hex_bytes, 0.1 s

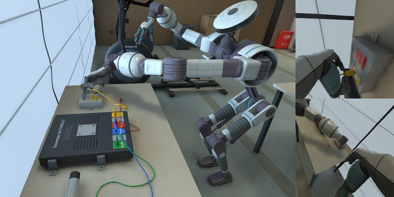R 2 345 1528, 0 100 0, -73 0 -68, 119, tips 21 -14 152, 30 130 154, 6 130 154. L -301 547 1038, 6 54 -84, 99 10 13, 11, tips 24 -36 133, 26 -81 135, 8 -54 93. Base. Camera 635, 2 48 88, 100 -5 0

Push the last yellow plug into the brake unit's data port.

800800800800800800000800800800800800800800800800800800800800800800EBD7FF7DC7FF808829800800800800800800800
